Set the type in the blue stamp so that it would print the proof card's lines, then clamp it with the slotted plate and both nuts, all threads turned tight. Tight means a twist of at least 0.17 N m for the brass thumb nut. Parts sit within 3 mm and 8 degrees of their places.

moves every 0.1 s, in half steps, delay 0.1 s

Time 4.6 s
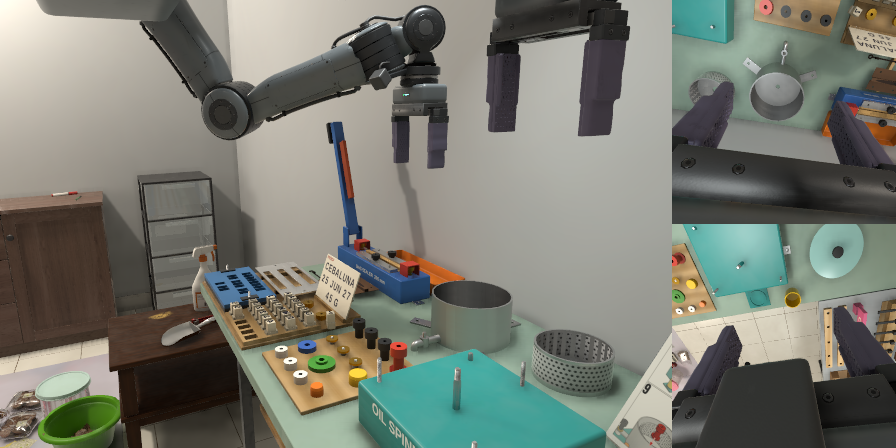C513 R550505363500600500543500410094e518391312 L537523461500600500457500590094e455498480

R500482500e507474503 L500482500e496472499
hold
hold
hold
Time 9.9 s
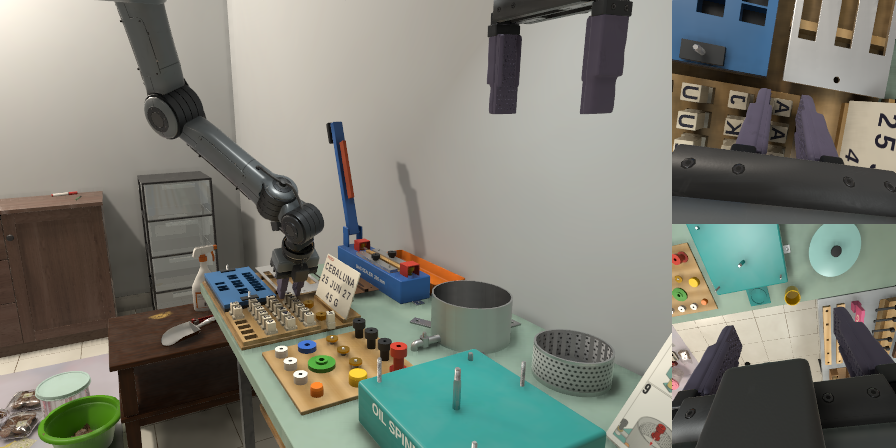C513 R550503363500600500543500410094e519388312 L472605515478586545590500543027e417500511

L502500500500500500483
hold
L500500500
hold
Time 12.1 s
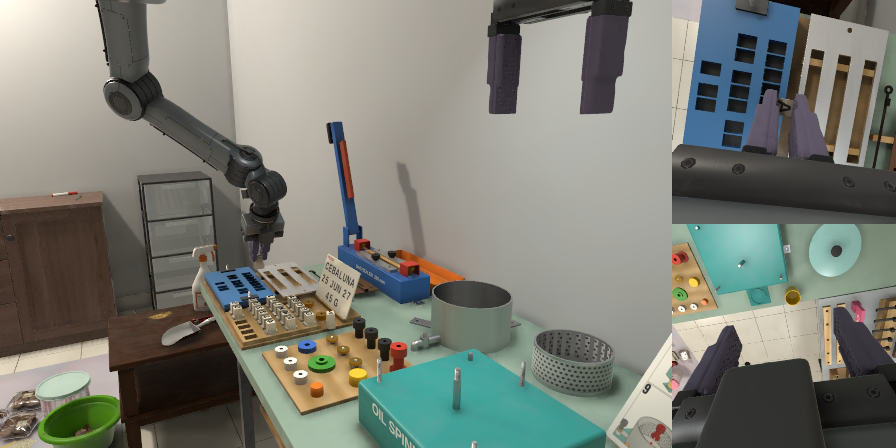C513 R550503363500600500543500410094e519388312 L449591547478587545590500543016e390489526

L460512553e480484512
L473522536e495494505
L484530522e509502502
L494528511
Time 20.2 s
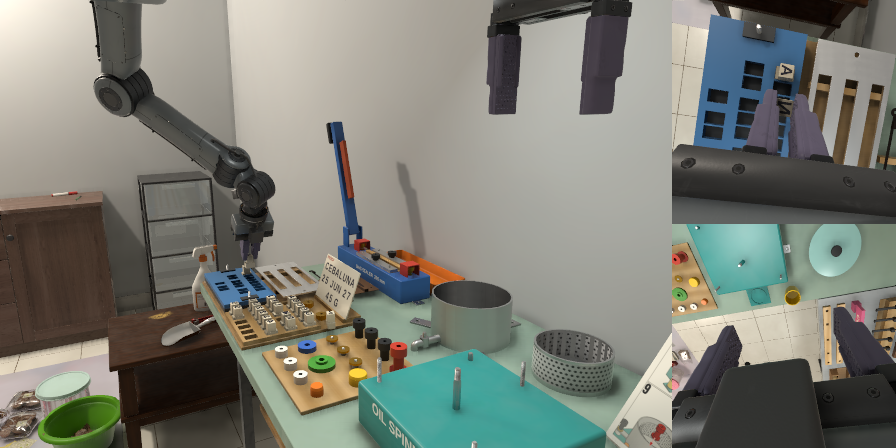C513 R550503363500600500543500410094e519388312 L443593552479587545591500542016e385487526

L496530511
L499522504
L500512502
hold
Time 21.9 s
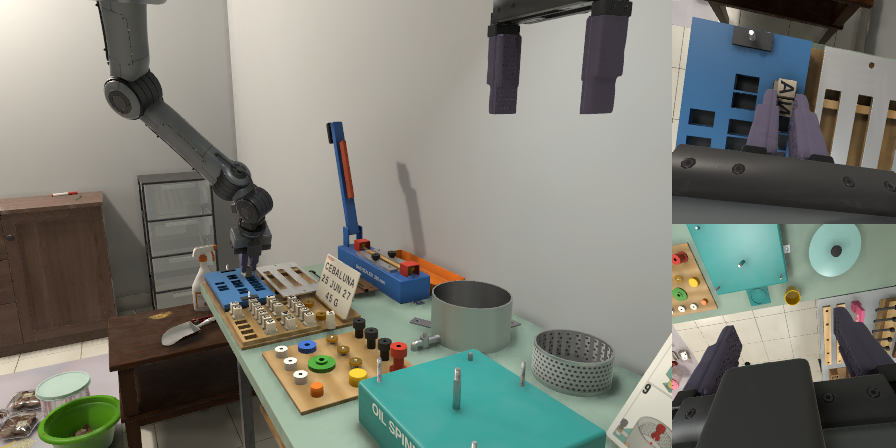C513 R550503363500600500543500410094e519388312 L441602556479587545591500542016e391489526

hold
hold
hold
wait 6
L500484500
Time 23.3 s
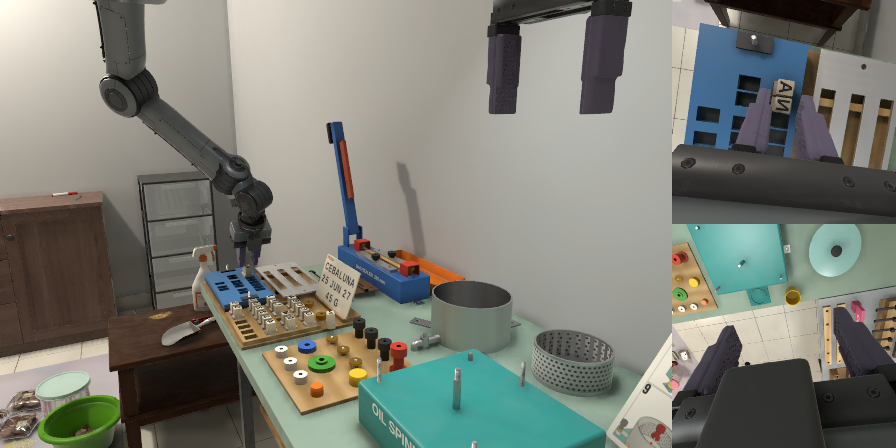C513 R550503363500600500543500410094e519388312 L441597555479587545591500542027e388488527

L519492424
L521496414
L521498414
L519500414
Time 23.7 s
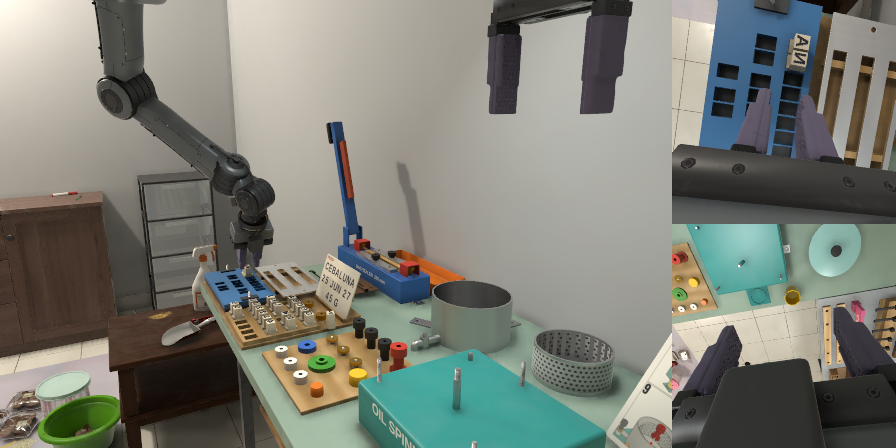C513 R550503363500600500543500410094e519388312 L445595537479587545591500542027e389490523

L519502414
L521500416
L521502418
L517514427
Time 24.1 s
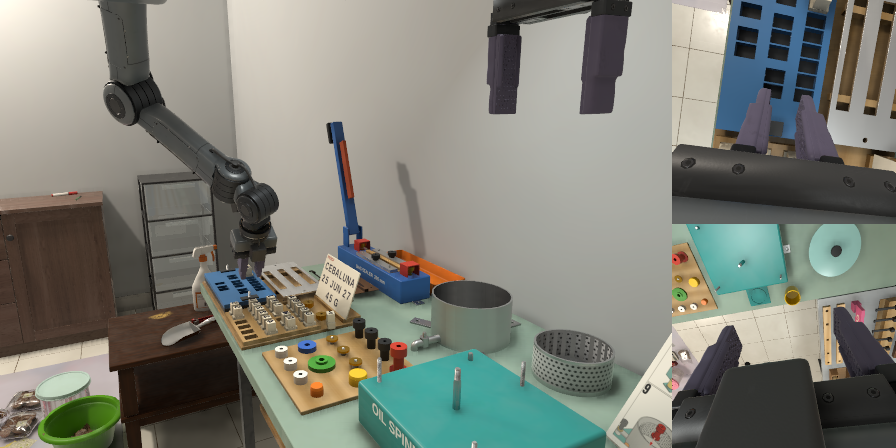C513 R550503363500600500543500410094e519388312 L449595521479587546591500542027e393493521

L514526440
L510528459
L506522478
hold
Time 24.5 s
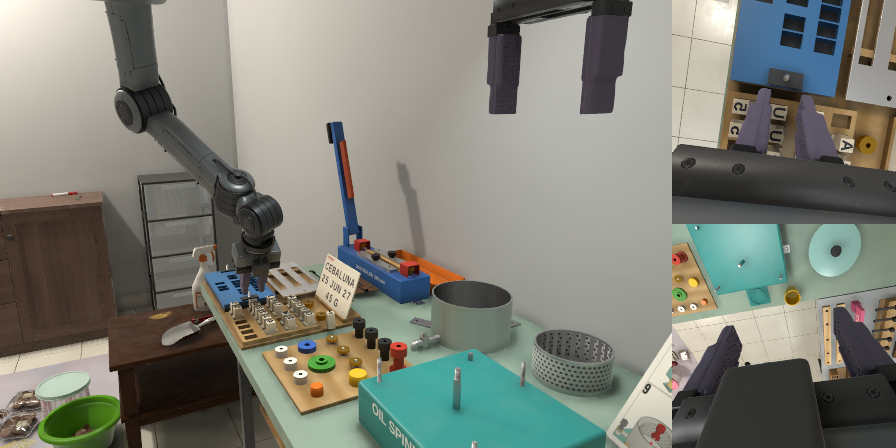C513 R550503363500600500543500410094e519388312 L453599507479586546591500542027e400497516

hold
L500500500
hold
L500502500
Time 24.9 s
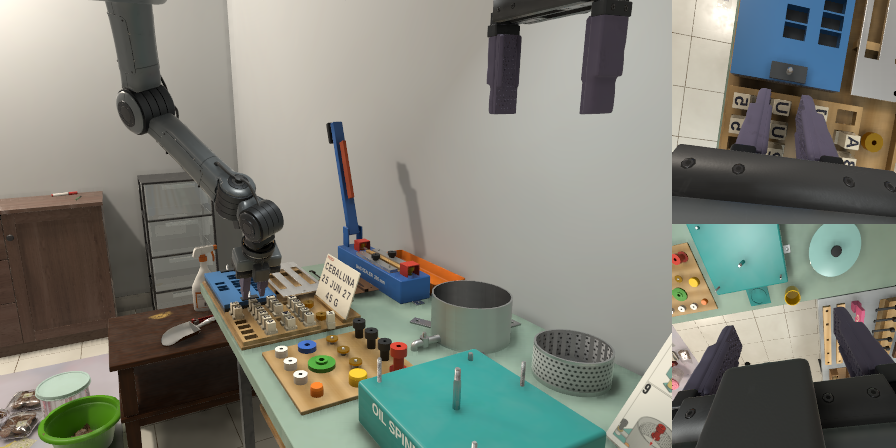C513 R550503363500600500543500410094e519388312 L453601506479587545591500542027e401498515

L500512500
L500520500
L500520500
L500516500
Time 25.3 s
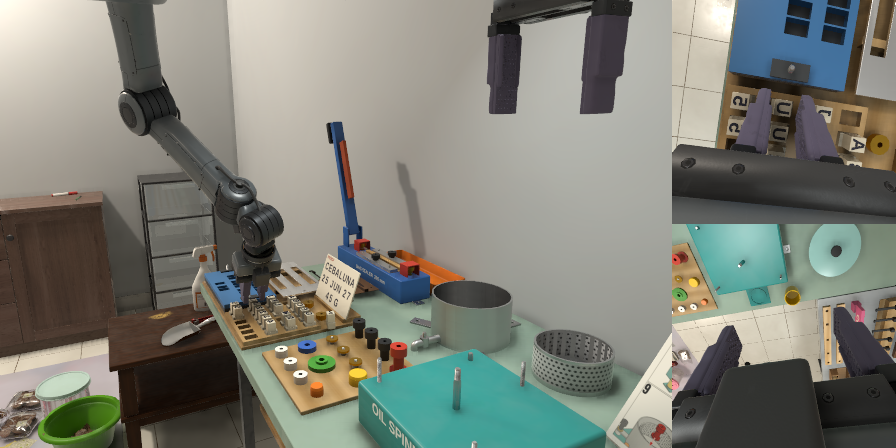C513 R550503363500600500543500410094e519388312 L453604506479587545591500542027e402498513

hold
hold
L500500500498500500483
hold
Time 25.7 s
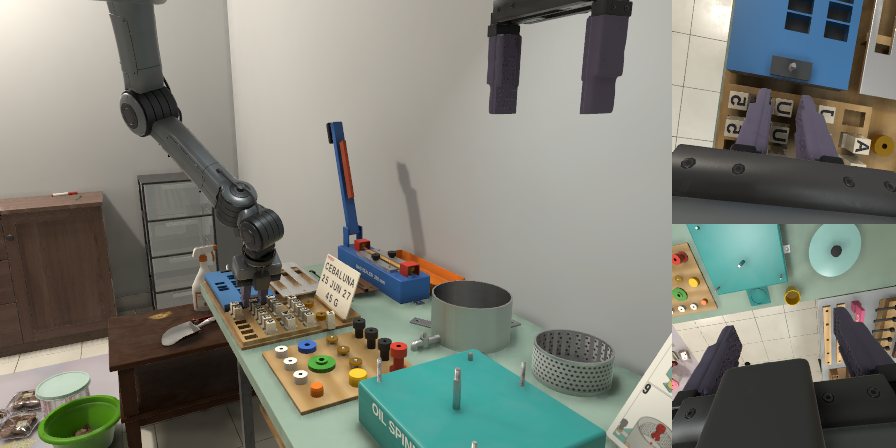C513 R550503363500600500543500410094e519388312 L453605506479587545591500542027e403499513

hold
hold
hold
hold
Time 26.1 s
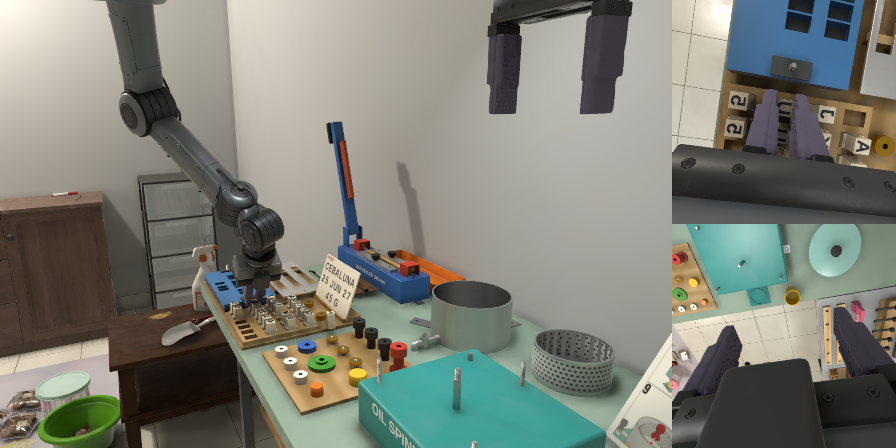C513 R550503363500600500543500410094e519388312 L453605506479587545591500542016e403499513

L500498500
L500488500
L500476500
L500462502
L499452504
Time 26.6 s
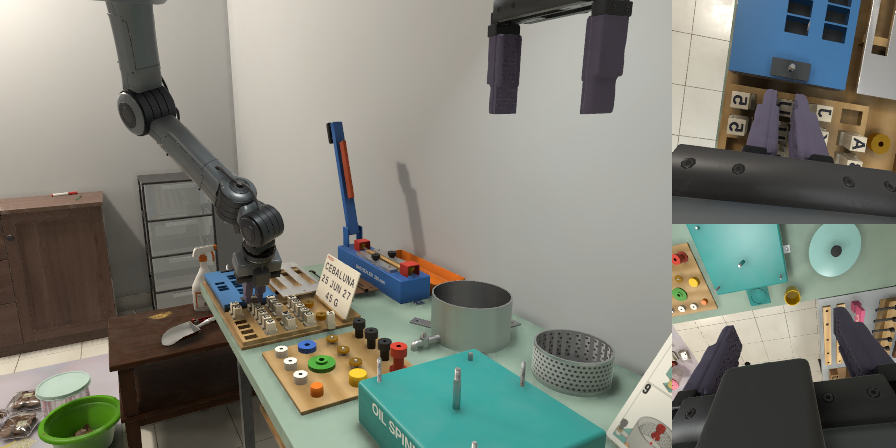C513 R550503363500600500543500410094e519388312 L453602506479587545591500542016e400497515

L495452515
L492460530
L488474560
L483488583
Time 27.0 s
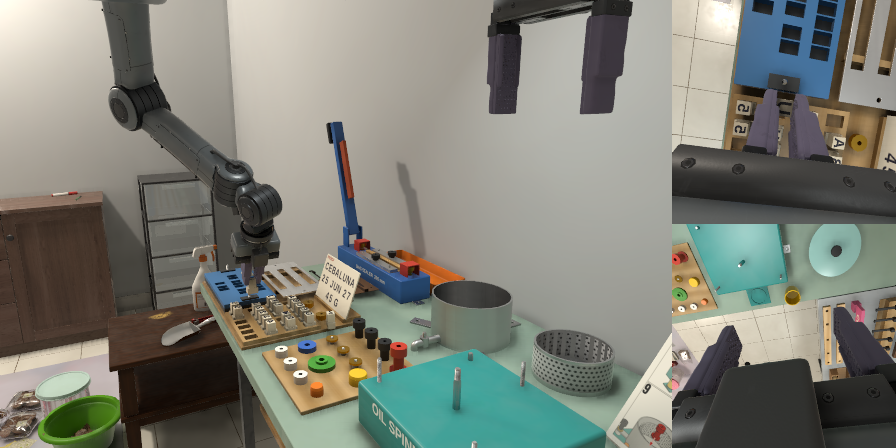C513 R550503363500600500543500410094e519388312 L452593510479587545591500542016e395495518

L479496594
L479500594
L481502594502500500500
L481502592
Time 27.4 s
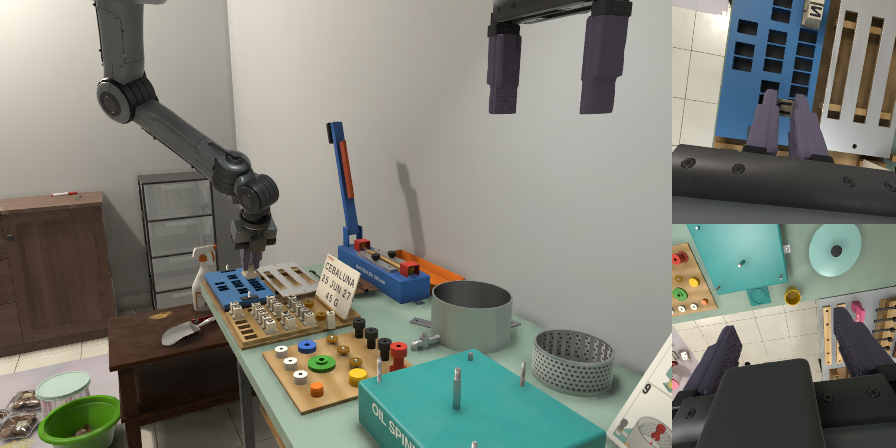C513 R550503363500600500543500410094e519388312 L448591529479587545591500542016e388491522

L483504583
L485512566
L491524545
L496530528
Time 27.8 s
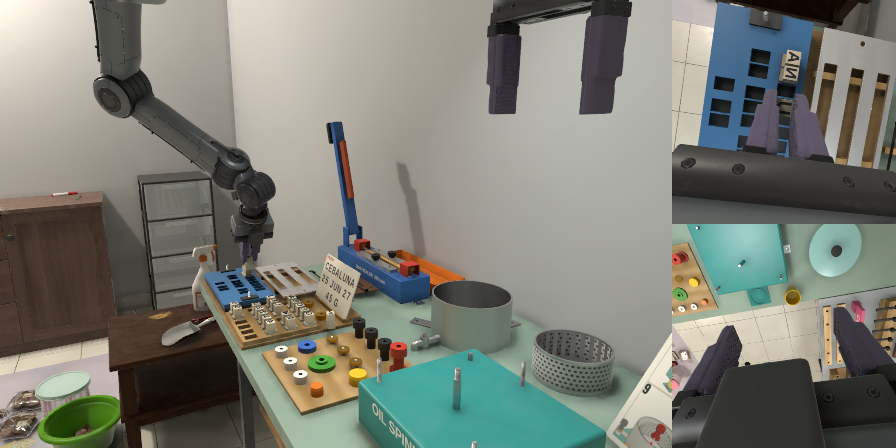C513 R550503363500600500543500410094e519388312 L444593547479587545591500542016e386488525

L497528513
L499522506
L500512502
hold
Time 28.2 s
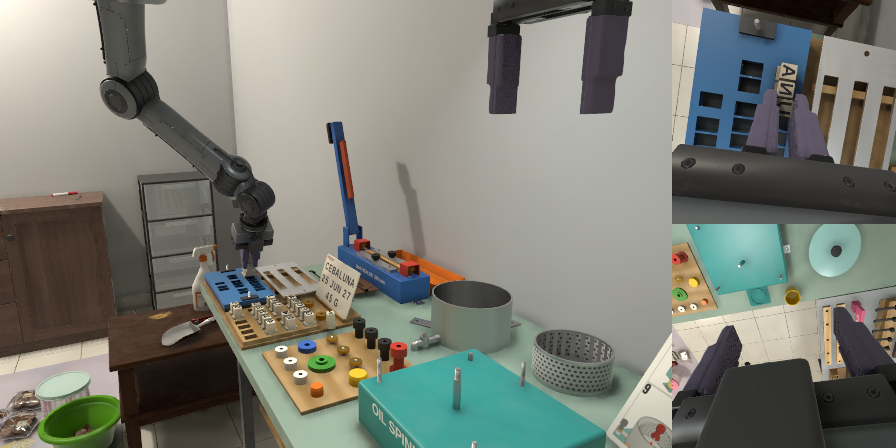C513 R550503363500600500543500410094e519388312 L443599552479587545591500543016e389489526

hold
hold
L500504498
L500510498
L500510498
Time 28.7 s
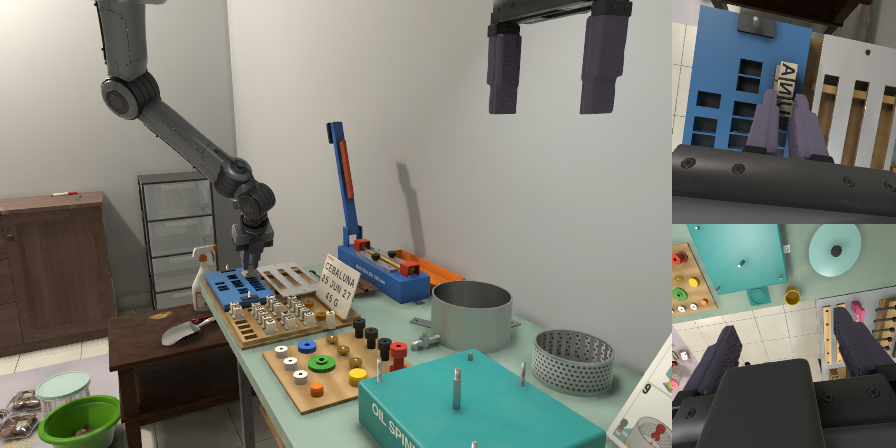C513 R550503363500600500543500410094e519388312 L443600551479587545591500543016e390489525

L500508500
L500508500
L500508500
hold
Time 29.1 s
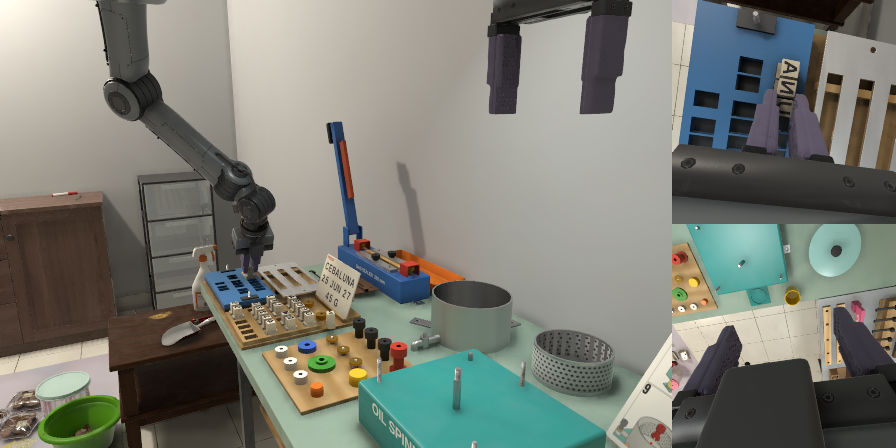C513 R550503363500600500543500410094e519388312 L443602551479587545591500542016e391490525

L500502500500500500511
L500502500
hold
hold
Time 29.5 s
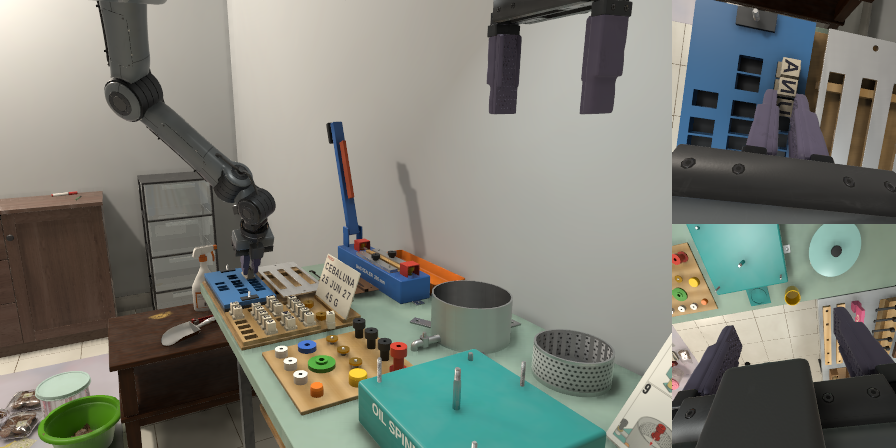C513 R550503363500600500543500410094e519388312 L443602551479587545591500542016e391490525

hold
hold
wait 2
L500484502
L502470500
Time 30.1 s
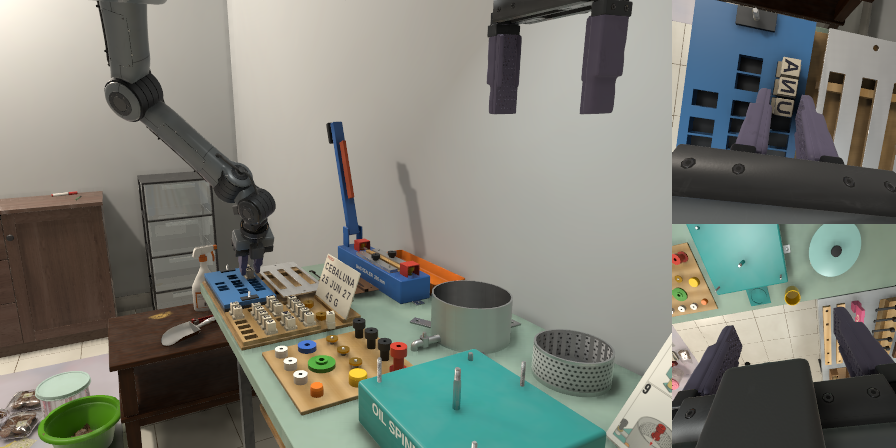C513 R550503363500600500543500410094e519388312 L443602551479587545591500542027e391490525

L505470487
L513478467
L528486441
L538492420
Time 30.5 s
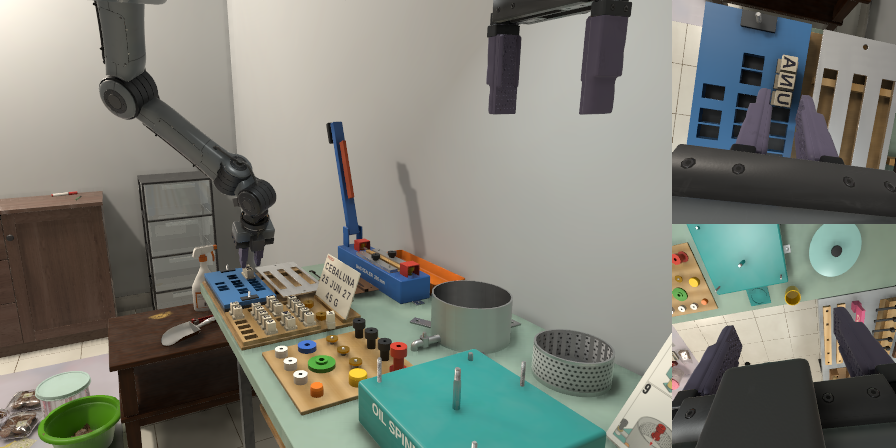C513 R550503363500600500543500410094e519388312 L444596548479587545591500542027e388489525

L542496409
L544498409
L542500409
L542500409
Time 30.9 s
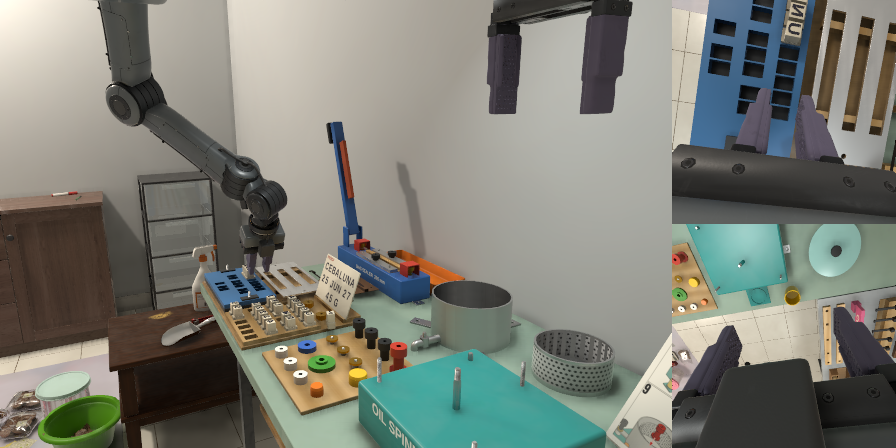C513 R550503363500600500543500410094e519388312 L453595529479587545591500542027e394493521

L542500409
L543502411
L538514420
L531526434
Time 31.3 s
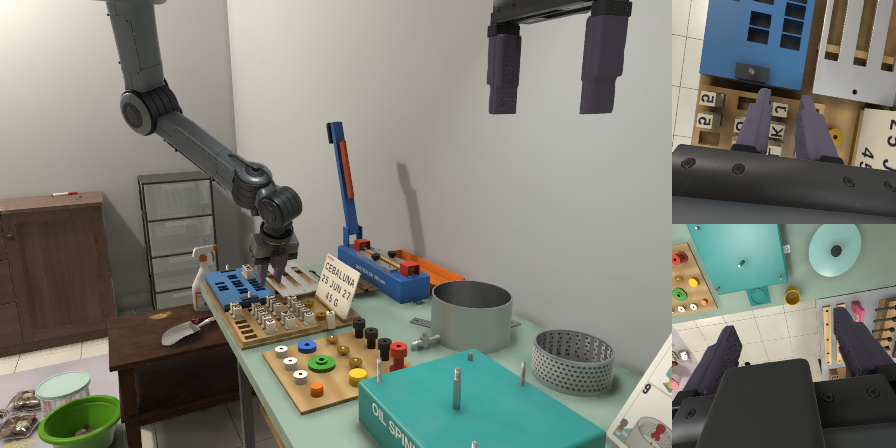C513 R550503363500600500543500410094e519388312 L463595509479587545591500542027e404498514

L520526459
L508520480
L501512496
hold
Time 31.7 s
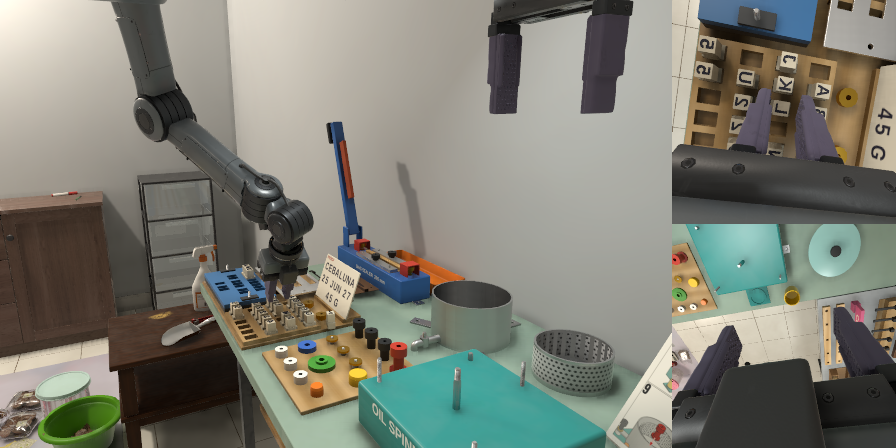C513 R550503363500600500543500410094e519388312 L468600499479586545591500543027e412501508

hold
hold
hold
hold
L500512500
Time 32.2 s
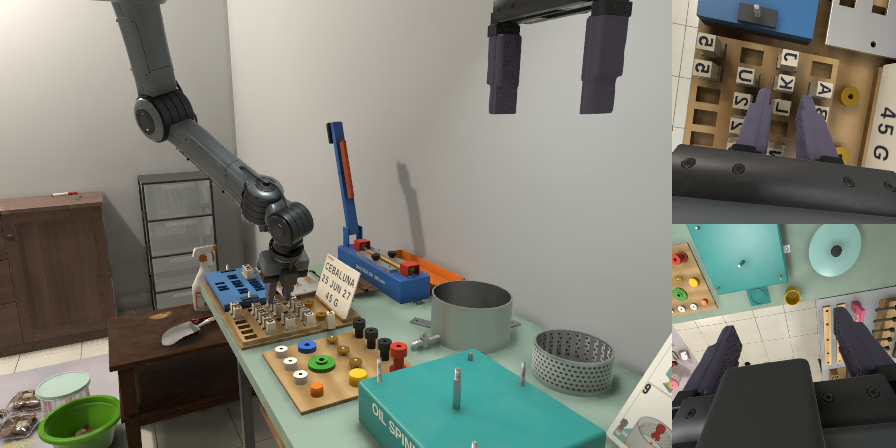C513 R550503363500600500543500410094e519388312 L468601499479587545591500542027e413501507

L500522500
L500520498
L500514498
L500508500
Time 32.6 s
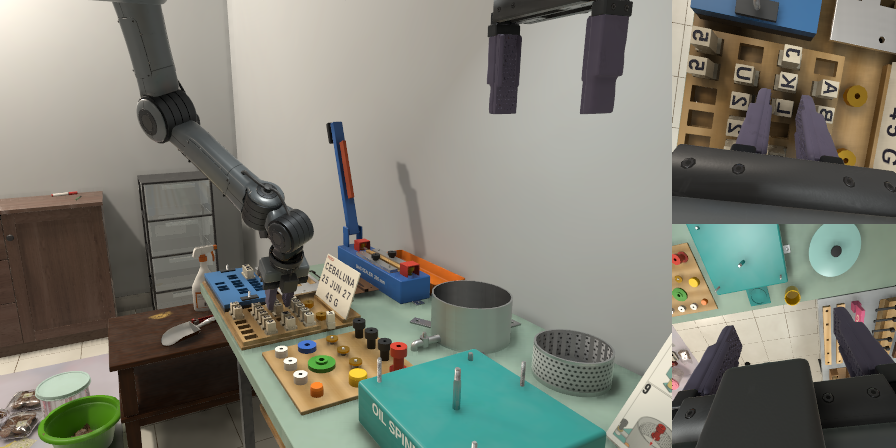C513 R550503363500600500543500410094e519388312 L467605499479587545591500542027e414502506

hold
hold
L500500500500500500483
hold
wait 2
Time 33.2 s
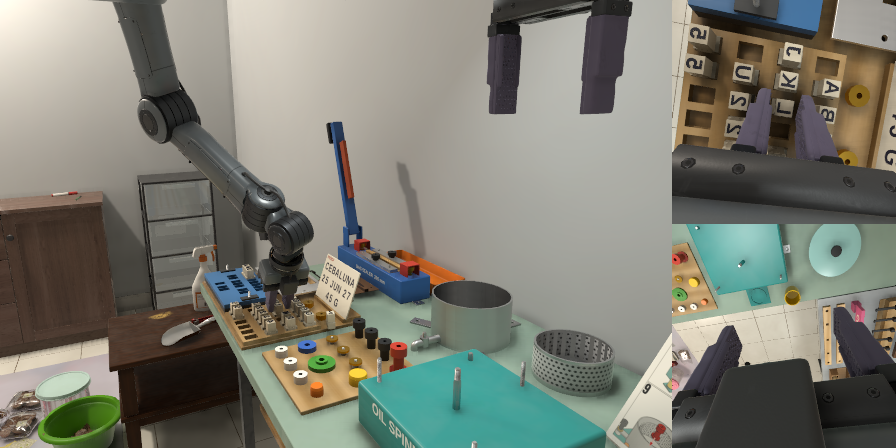C513 R550503363500600500543500410094e519388312 L468605499479587545591500542027e415502505

hold
hold
L500498500
L500488500
L500476500
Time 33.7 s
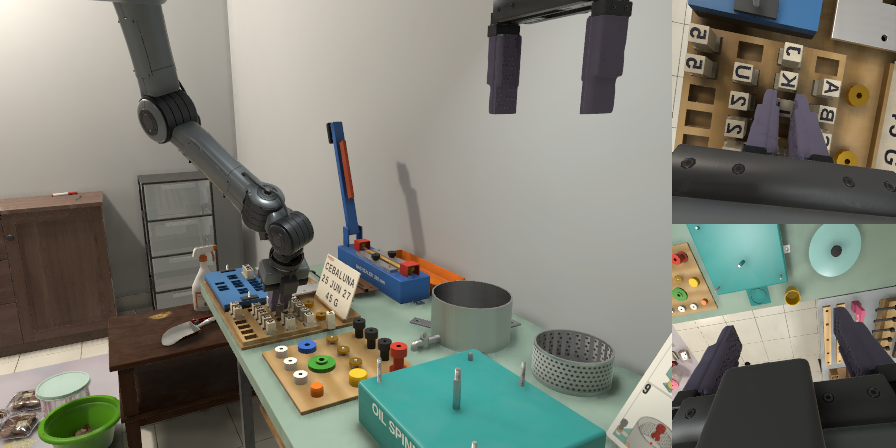C513 R550503363500600500543500410094e519388312 L468605499479587545591500542016e414502506

L500462500
L498452502
L493452514
L487460527
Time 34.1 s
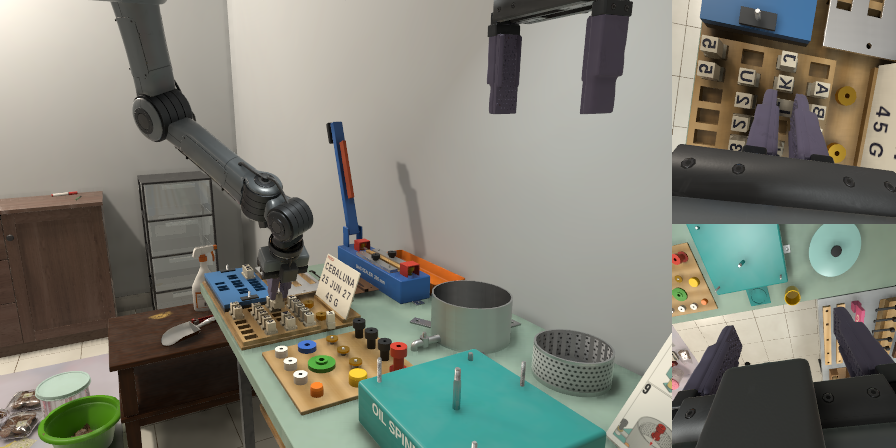C513 R550503363500600500543500410094e519388312 L468597499479587545591500542016e411501509

L476474552
L466488573
L462496582
L462500582
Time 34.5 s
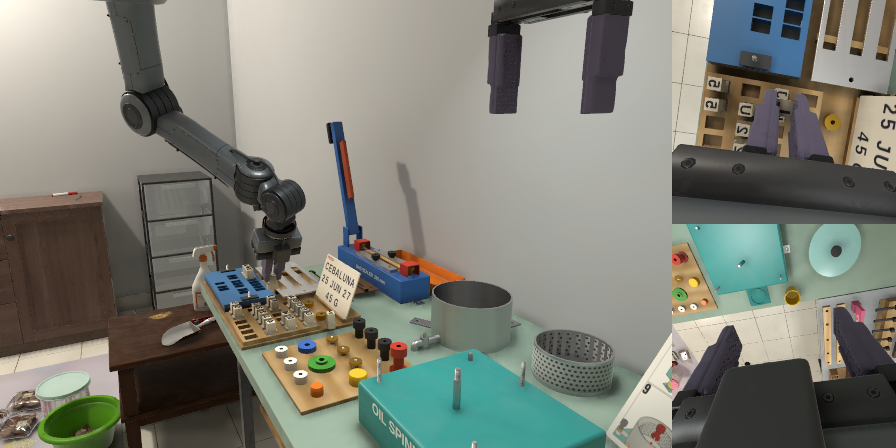C513 R550503363500600500543500410094e519388312 L461591512479587545591500542016e399497517

L462502582
L460500582
L462500580
L463502577e463484510
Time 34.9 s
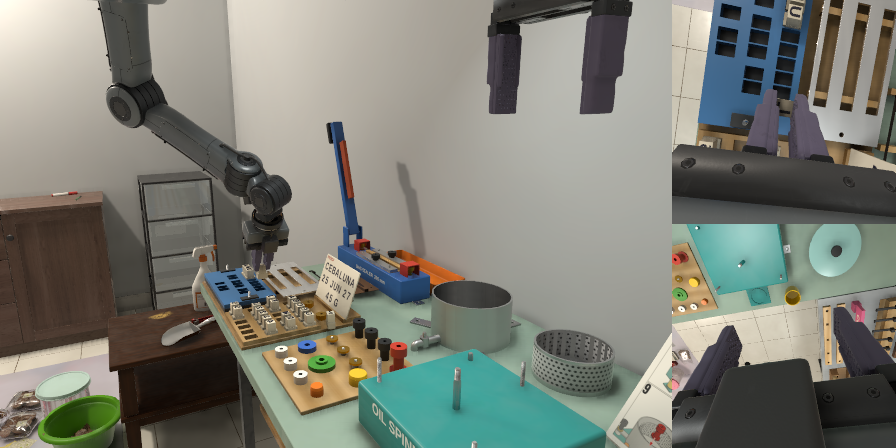C513 R550503363500600500543500410094e519388312 L454591528479587545591500543016e393493521

L468506570e472488504
L472512559e485488507
L480522543e502494508
L488530523e511502504
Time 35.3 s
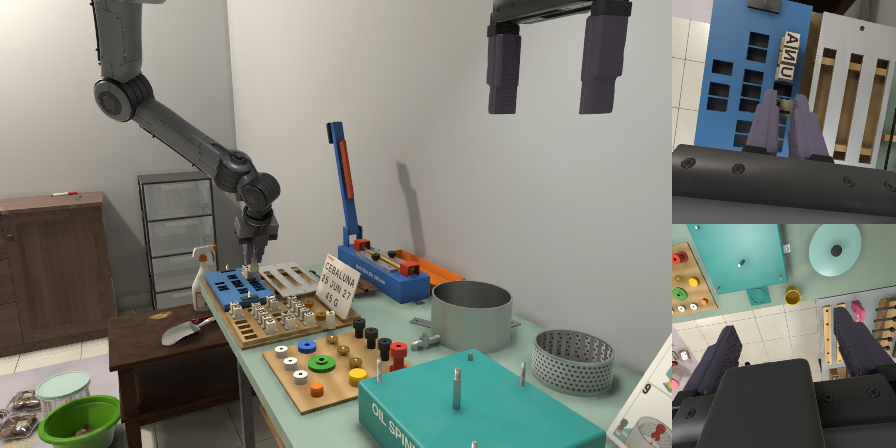C513 R550503363500600500543500410094e519388312 L447593544479587545591500543016e387490523

L496530509e515506501
L499522504
L498512502
hold
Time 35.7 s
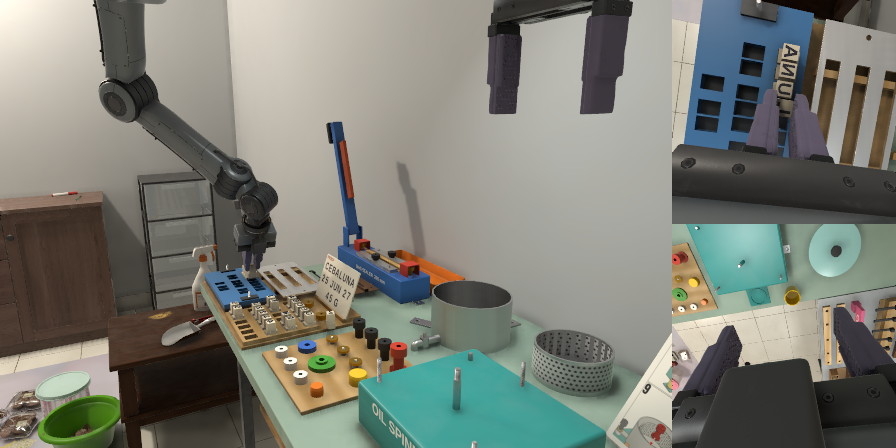C513 R550503363500600500543500410094e519388312 L445599547479587545591500542016e389491523

hold
hold
L500502500
L500506500
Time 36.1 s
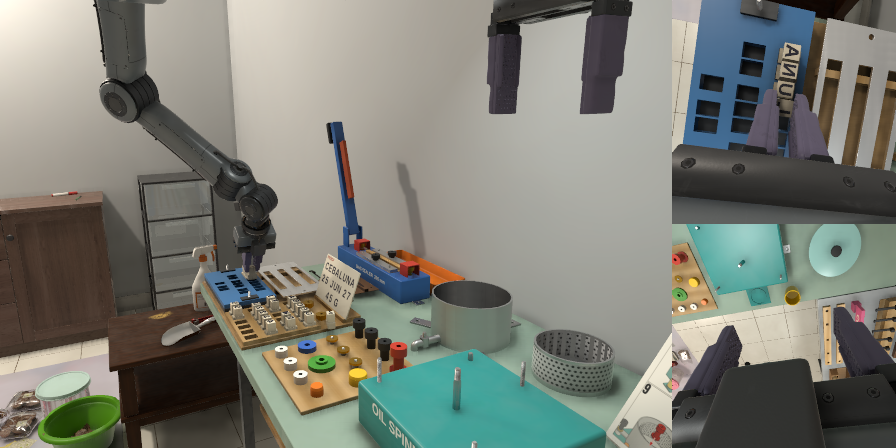C513 R550503363500600500543500410094e519388312 L445599547479587545591500542016e390491523

L502508500
L502508500
L500508500
L500508500
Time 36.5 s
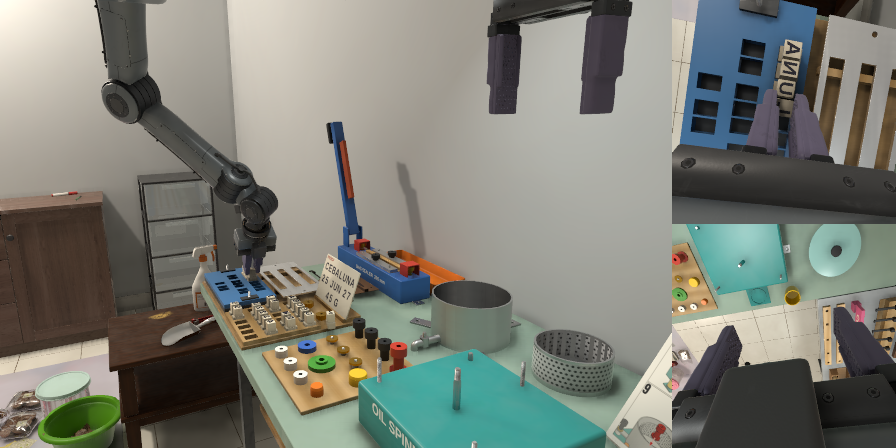C513 R550503363500600500543500410094e519388312 L445601547479587545591500542016e391491523

L500506500
L500504500
L500504500500500500511
hold
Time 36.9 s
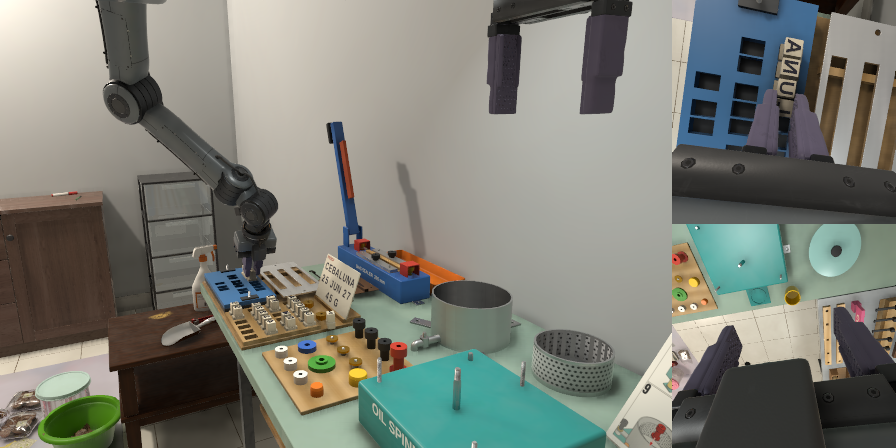C513 R550503363500600500543500410094e519388312 L445602547479587545591500542016e392492522

hold
hold
hold
hold
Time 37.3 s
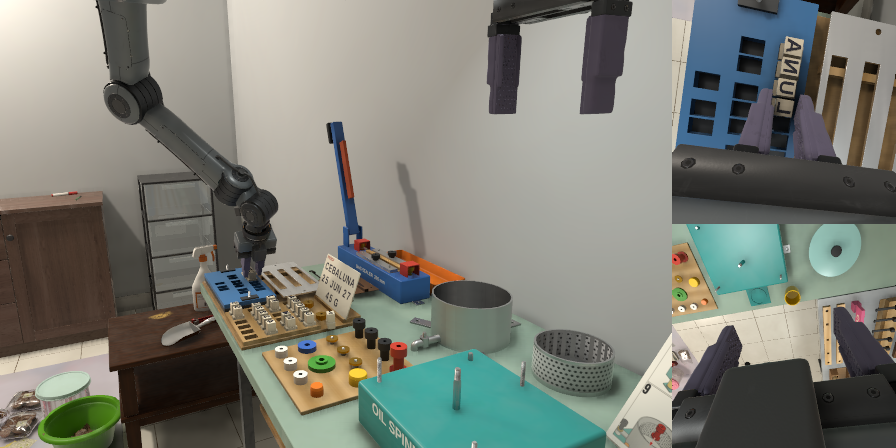C513 R550503363500600500543500410094e519388312 L445602547479587545591500542027e392492522

hold
hold
L500484500
L502470498
L508470490
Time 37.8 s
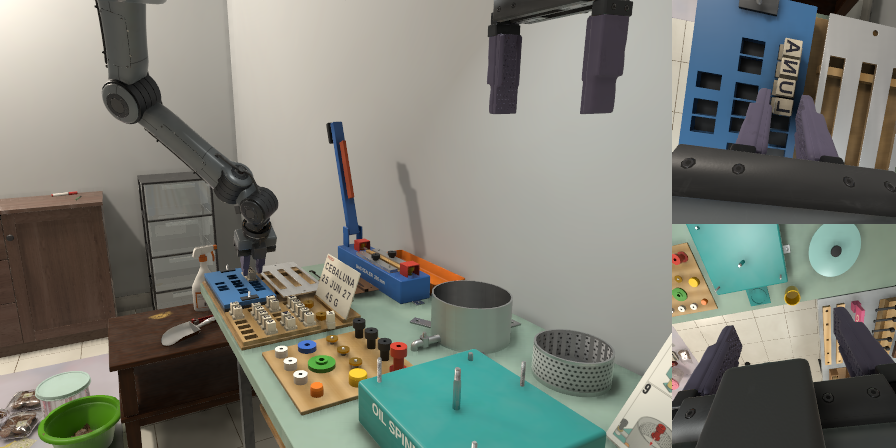C513 R550503363500600500543500410094e519388312 L445600547479587545591500542027e391491522

L521476473
L540484447
L556492427
L565496419
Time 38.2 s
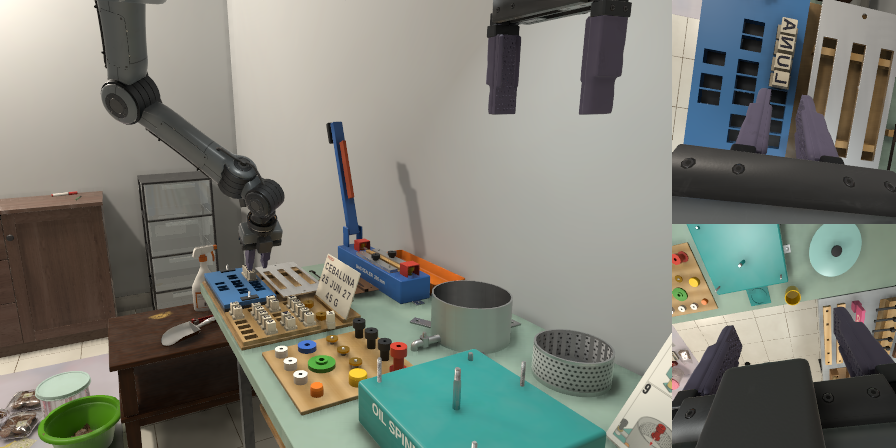C513 R550503363500600500543500410094e519388312 L453595536479587545591500542027e393493521

L565498419
L563500419
L563502421
L556514429
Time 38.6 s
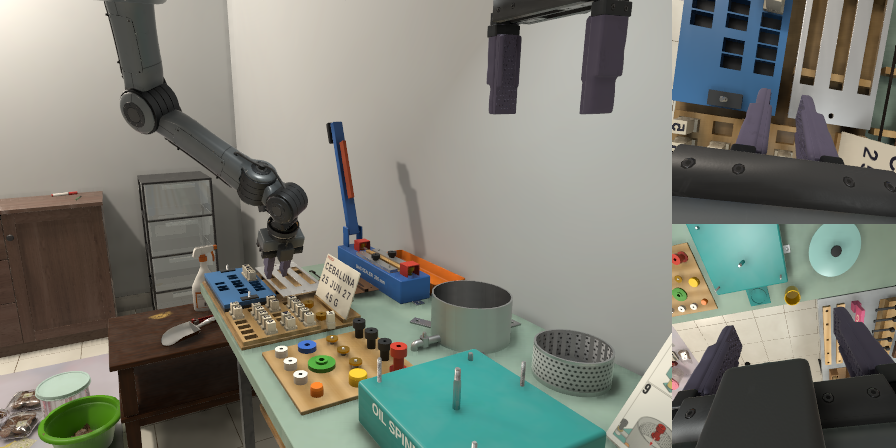C513 R550503363500600500543500410094e519388313 L466595521479587545591500542027e402497516

L545526441
L527526464
L515520483
L505512495
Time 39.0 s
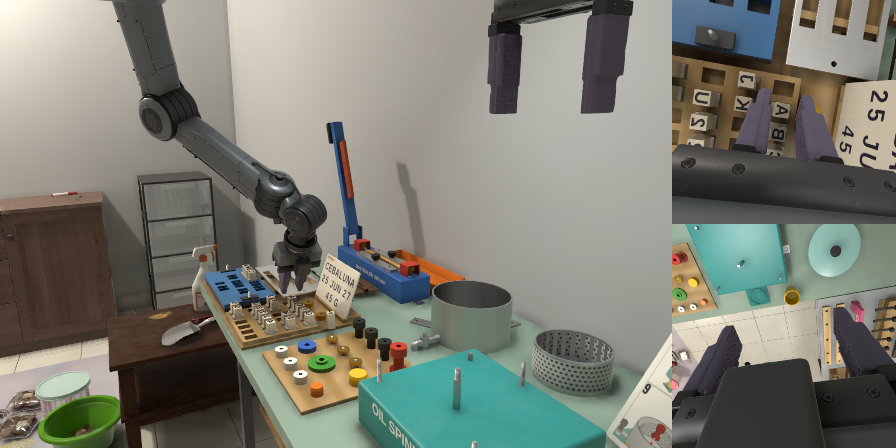C513 R550503363500600500543500410094e519388313 L474600510479586546590500543027e415500509

hold
hold
hold
hold
L498510500
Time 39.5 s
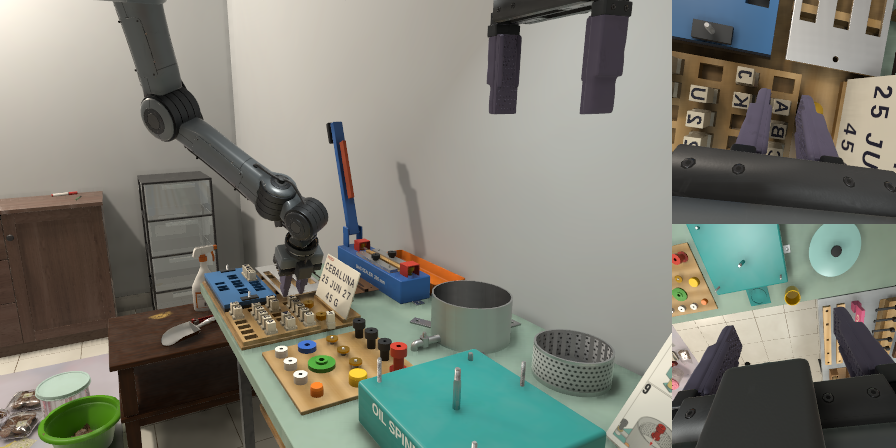C513 R550503363500600500543500410094e519388312 L475601510479587545591500542027e416501508

L498522500
L500522498
L502514500
L500508502
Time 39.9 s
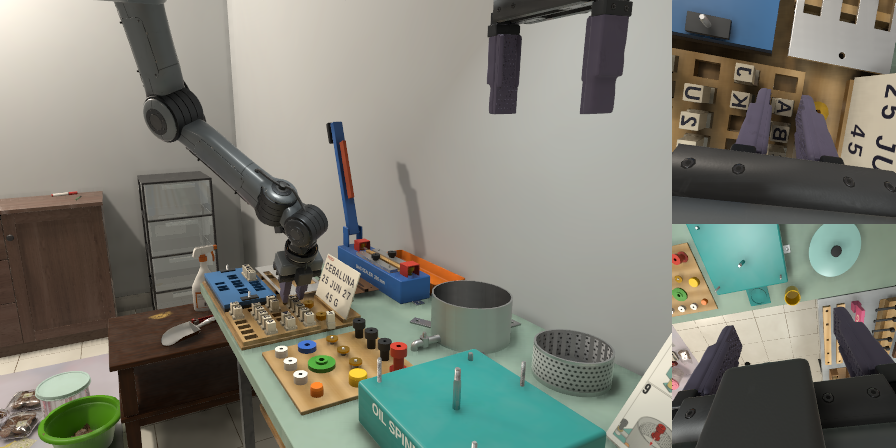C513 R550503363500600500543500410094e519388312 L474605509479587545591500542027e418501507

L500502500
hold
L500500500498500500483
hold
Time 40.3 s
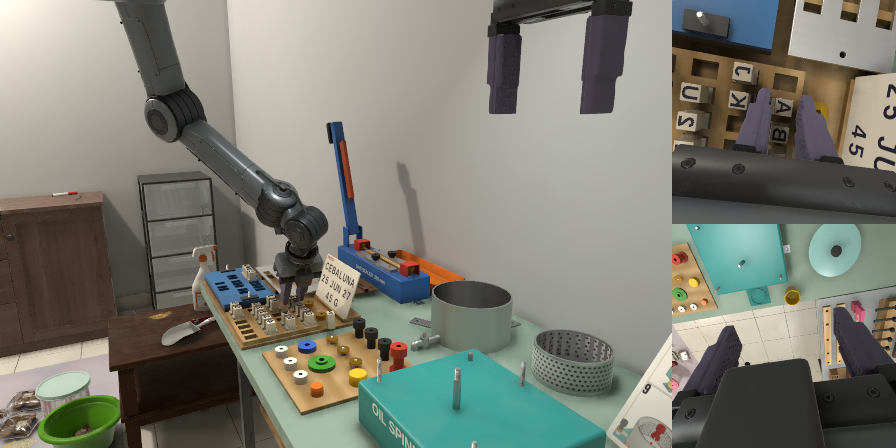C513 R550503363500600500543500410094e519388312 L474605509479587545591500542027e418501506

L500500500500500500500
hold
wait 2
L500498500
L500488500
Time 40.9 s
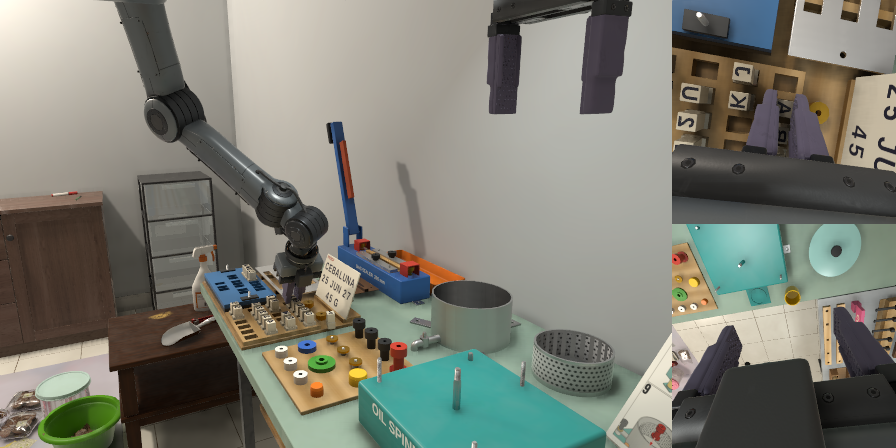C513 R550503363500600500543500410094e519388312 L474605510479587545591500542016e418501506

L500476500
L500462500
L498452502
L490452512
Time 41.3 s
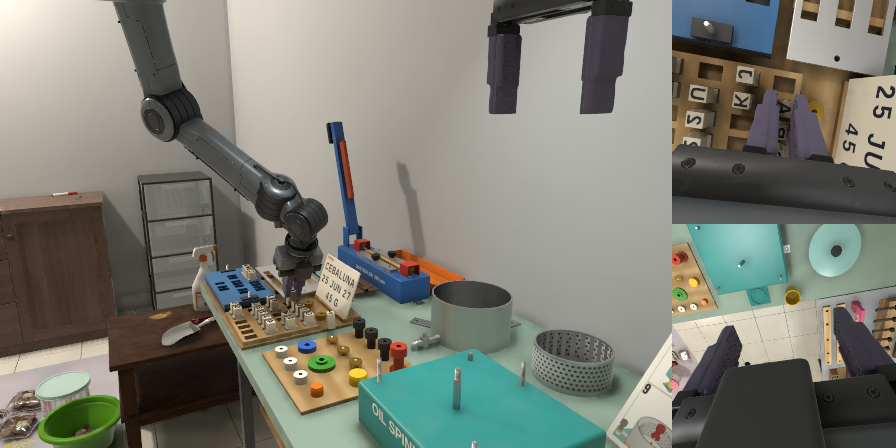C513 R550503363500600500543500410094e519388312 L474600509479587545591500542016e415501508

L481460525
L464474544
L449490560
L441498570
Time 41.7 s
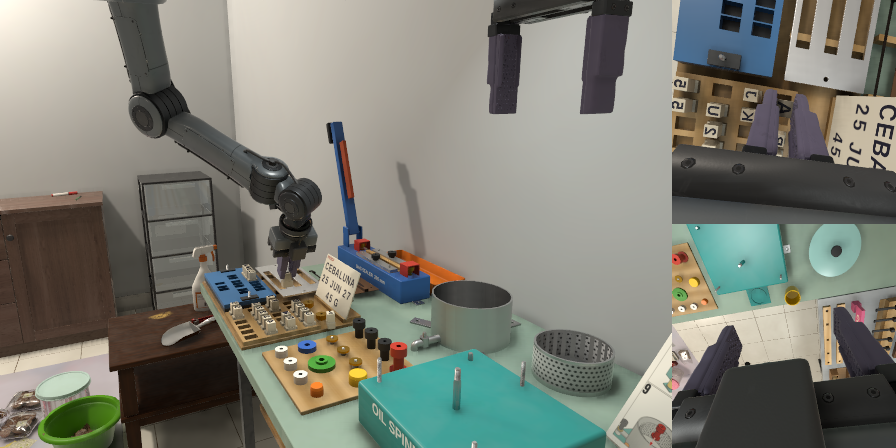C513 R550503363500600500543500410094e519388312 L470591515479587545591500542016e407499513

L441500570
L443500569
L445500569
L452506561
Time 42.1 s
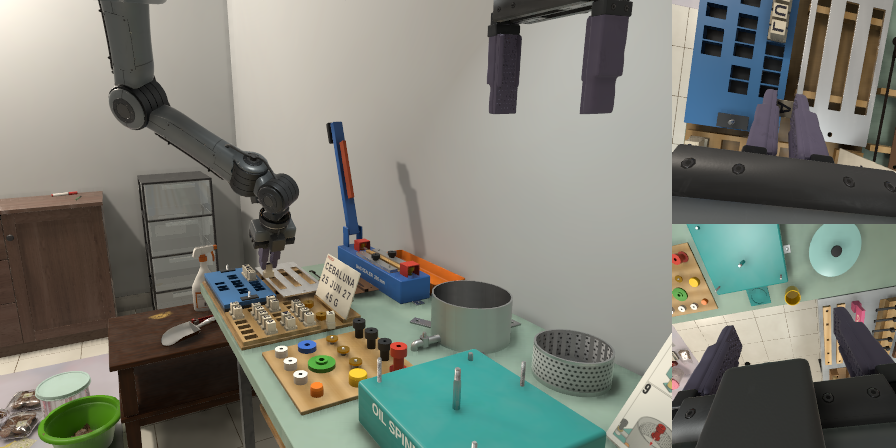C513 R550503363500600500543500410094e519388312 L457591530479587545591500542016e394494519

L459512549
L473522534
L482530522
L492530510
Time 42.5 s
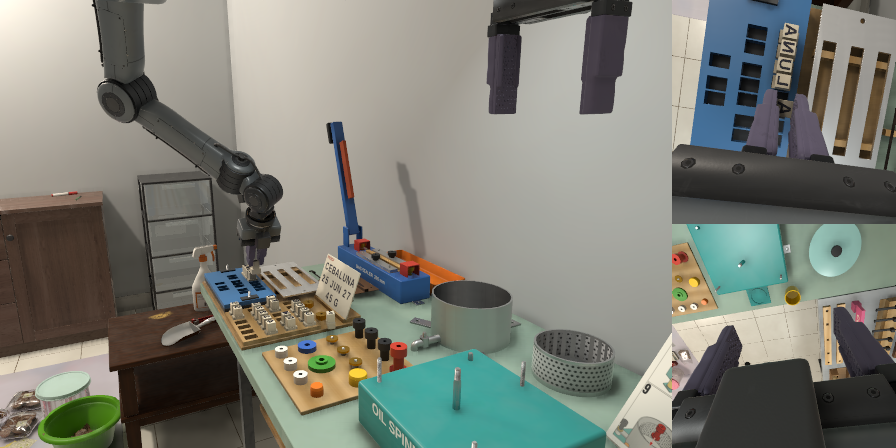C513 R550503363500600500543500410094e519388312 L448594542479587545591500542016e389491522

L497524503
hold
L500502500
L500500500
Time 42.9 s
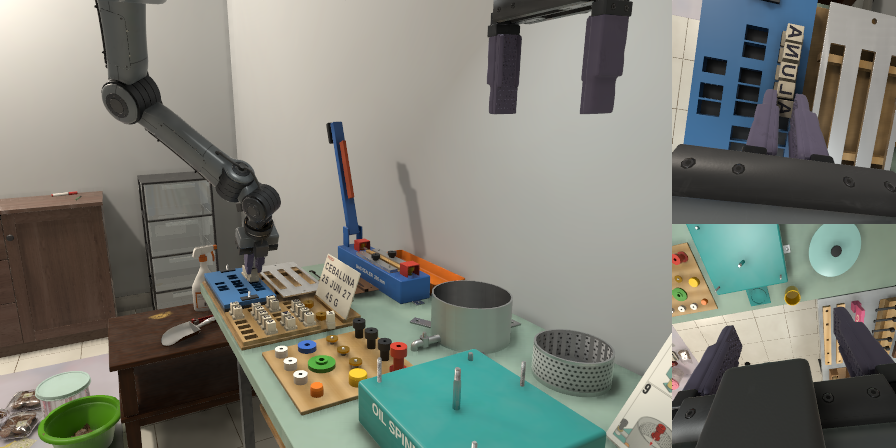C513 R550503363500600500543500410094e519388312 L447599543479587545591500543016e391492522

hold
hold
L500504500
L500510500
L500510500
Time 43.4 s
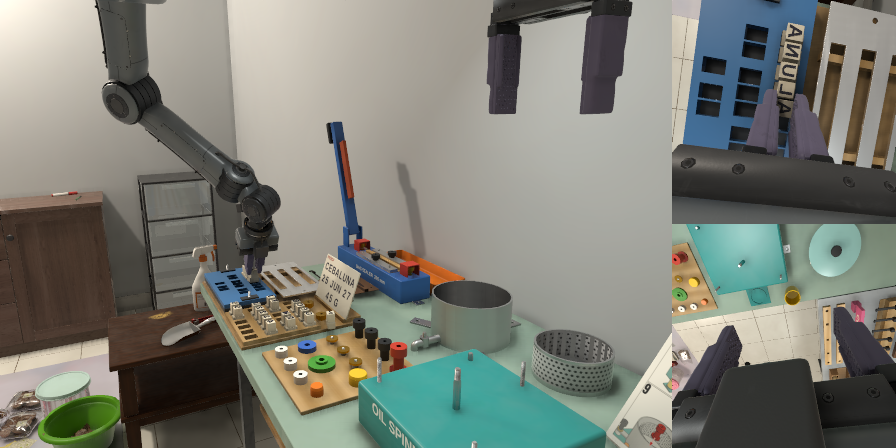C513 R550503363500600500543500410094e519388312 L447600543479587545591500542016e391492522

L500508500
L500508500
L500508498
L500506498
